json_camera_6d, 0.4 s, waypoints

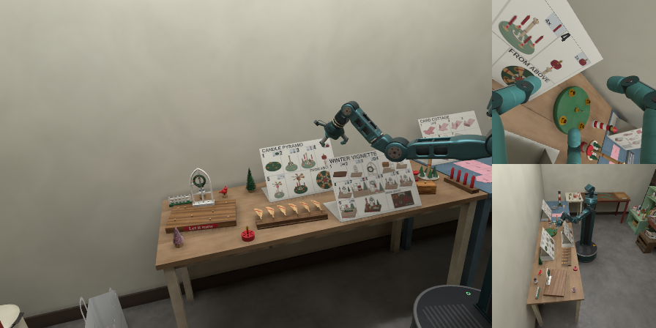R 446 -131 1528, 17 32 93, 81 -58 5, 92, tips 0 -55 152, 47 27 152, -47 27 153. Base. Camera 783, -10 -93 -36
{"arm": {"position": [0.446, -0.131, 1.528], "rotation": [-0.557, -0.752, 0.353, 0.814, -0.578, 0.051], "gripper": 0.092, "thumb": [0.000, -0.055, 0.152], "index": [0.047, 0.027, 0.152], "middle": [-0.047, 0.027, 0.153]}, "base": [0.000, 0.000, 0.000]}

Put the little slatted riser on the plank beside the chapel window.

{"arm": {"position": [0.445, -0.131, 1.528], "rotation": [-0.557, -0.752, 0.354, 0.814, -0.579, 0.051], "gripper": 0.093, "thumb": [0.000, -0.055, 0.152], "index": [0.047, 0.027, 0.152], "middle": [-0.047, 0.027, 0.153]}, "base": [-0.120, 0.002, -0.033]}
